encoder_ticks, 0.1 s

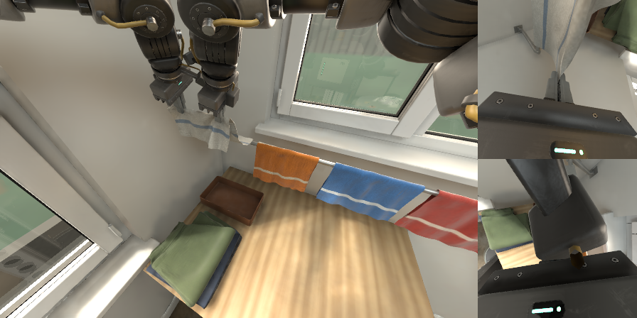R joints 136 -9 -105 75 -70 23 110, 565 82 548, 45 12 -88, 84 -39 38, 2. L joints 140 17 -122 88 -73 20 44, 625 214 548, 45 12 -88, -84 39 -38, 3. Torso joints 795. Base. Head 3 39. Camera 136 5 742, 78 4 -63, 5 -100 0
3595,1948,855,2906,1255,2310,3302,2,3636,2240,663,3048,1218,2272,2552,3,795,0,0,2048,2081,2492

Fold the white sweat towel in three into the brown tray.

3618,1960,873,2961,1259,2314,3349,0,3677,2251,644,3112,1237,2290,2592,5,796,0,0,2048,2081,2492
